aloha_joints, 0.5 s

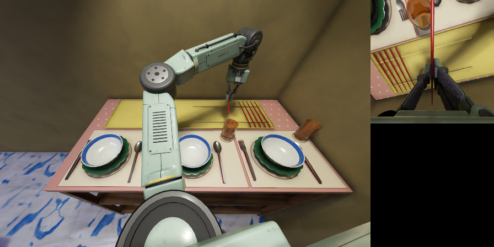R joints -1 110 86 75 -108 -99 -46, 686 -363 169, 1 0 -100, 49 87 0, 5. Torso joints 585. Base. Head -14 47. Camera 233 -20 534, 66 -16 -73, -24 -97 0
[-0.025, 1.916, 1.493, 1.310, -1.878, -1.722, -0.805, 0.04, 0.585, 0.000, 0.000, 0.000, -0.245, 0.821]

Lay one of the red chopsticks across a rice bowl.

[-0.452, 1.898, 1.326, 1.702, -1.936, -1.758, -0.503, 0.00, 0.585, 0.000, 0.000, 0.000, -0.246, 0.821]
